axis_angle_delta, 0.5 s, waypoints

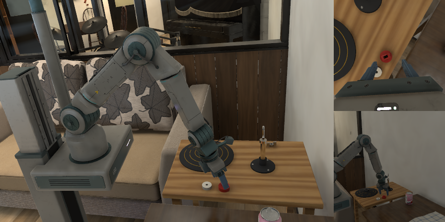R 556 -20 800, 25 13 -96, 48 -88 1, 70. Base. Camera 570 -911 1519, -18 89 -42, 98 14 -12

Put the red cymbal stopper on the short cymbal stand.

position: 1.1 1.9 -3.7; rotation: -0.06 -0.37 -0.93 0.1
base: 0.0 0.0 0.0
